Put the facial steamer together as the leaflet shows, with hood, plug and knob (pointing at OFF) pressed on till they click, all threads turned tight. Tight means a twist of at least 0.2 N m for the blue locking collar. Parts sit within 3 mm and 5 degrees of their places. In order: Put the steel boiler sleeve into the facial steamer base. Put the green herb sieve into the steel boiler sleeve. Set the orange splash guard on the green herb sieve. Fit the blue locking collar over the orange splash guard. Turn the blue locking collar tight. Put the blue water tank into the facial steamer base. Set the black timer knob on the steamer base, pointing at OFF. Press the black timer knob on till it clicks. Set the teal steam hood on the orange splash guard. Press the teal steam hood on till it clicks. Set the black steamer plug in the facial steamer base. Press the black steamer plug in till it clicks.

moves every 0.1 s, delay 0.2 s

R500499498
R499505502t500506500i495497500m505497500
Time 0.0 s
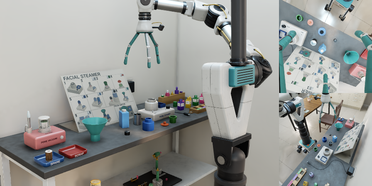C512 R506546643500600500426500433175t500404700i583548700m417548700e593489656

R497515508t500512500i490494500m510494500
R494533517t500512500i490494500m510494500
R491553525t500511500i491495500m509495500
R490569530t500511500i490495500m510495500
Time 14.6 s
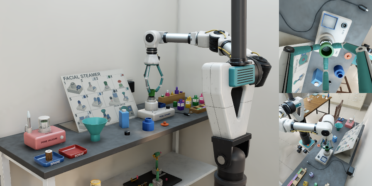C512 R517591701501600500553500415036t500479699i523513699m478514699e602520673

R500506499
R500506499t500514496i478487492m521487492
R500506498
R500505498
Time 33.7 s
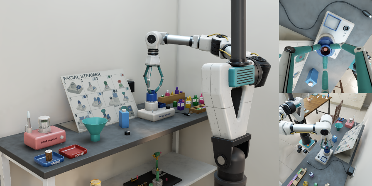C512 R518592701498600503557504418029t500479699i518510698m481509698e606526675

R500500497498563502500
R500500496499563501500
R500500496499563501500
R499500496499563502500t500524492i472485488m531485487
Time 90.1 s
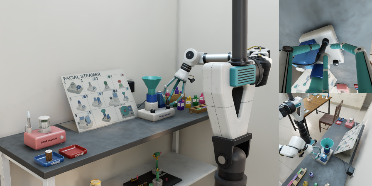C512 R542608706459591498489493401034t500476699i519511699m480512699e653539672

hold
hold
hold
hold
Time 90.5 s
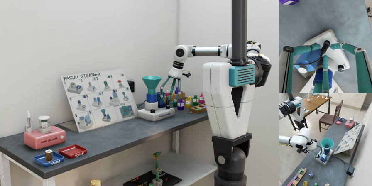C512 R542608707478597509476504403033t500477699i519511699m480512699e643533674

R500498498
Rt500501500i498499500m502499500
R499498500499501500500t500504500i496498500m504498500
R498499502
Rt500504500i497498500m504498500
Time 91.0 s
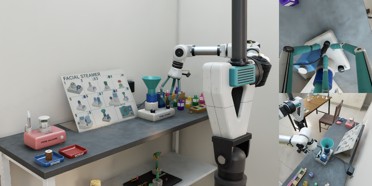C512 R542608707479597510475504403031t500478699i519511699m481511699e643533674

R498499500500501500500t500504500i497498500m504497500
Ri497498500m504497500
Rt500504500i497498500m504498500
Rt500504500i497498500m504498500
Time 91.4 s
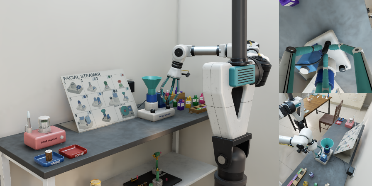C512 R541608708479597509474503403020t500483699i514508699m486508699e642533675

Ri497498500m504498500
R502499497t500499500i496498500m500499500
R503500495500499500500t500507498i491495497m509494496
R504502495t500522491i474485487m528484486
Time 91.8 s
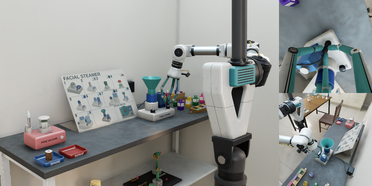C512 R541608708479597509474503404014t500486699i512507699m489507700e642533675

R503504496t500536483i460476475m544476473
R501506497t500538481i456474471m548473469
R501507498i457475472m548472468
R500509498t500534483
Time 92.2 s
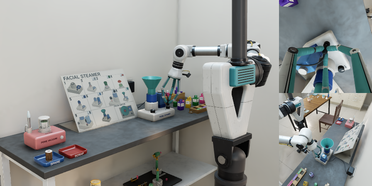C512 R542608707479597509475503403008t500490697i508505698m490506699e643533674

R501510499t500534484
R501512499
R501513499
R501515499
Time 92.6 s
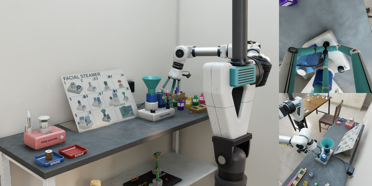C512 R542609706478597509475504403008t500491696i508505697m490507699e643534674

R500515500t500534483i457475472m547472469
R500516499
R500518499
R500520499
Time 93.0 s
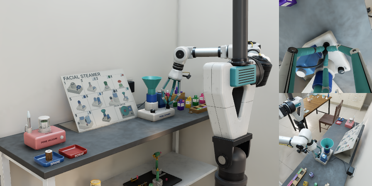C512 R542610706478597509475504403008t500490696i508505697m490506699e643534674

R500522499
R500522499
R500522500
R499501501500500499500
